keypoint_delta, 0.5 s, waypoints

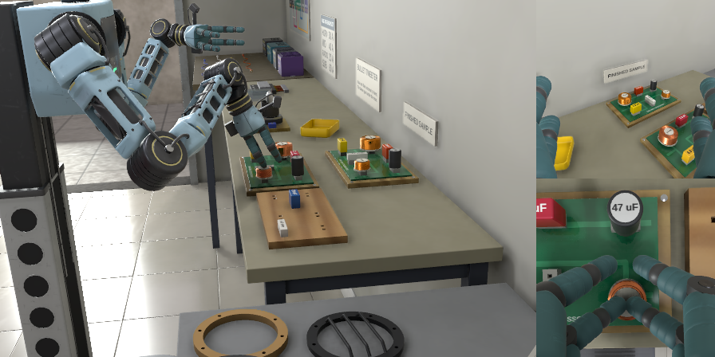R -15 413 1396, 43 90 4, 9 0 -100, 11, tips 19 -14 131, 19 13 131, -19 8 128, -19 -7 128. L -120 171 1786, 88 7 -47, -47 1 -88, 112, tips 19 66 131, 19 -66 131, -19 -66 131, -19 66 131. Base. Camera 483, -1 31 95, 100 5 0

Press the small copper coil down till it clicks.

R502473487497500537503500460t500476500i500524500m500554501r500446501 L503500500501501500501501500 B500500500
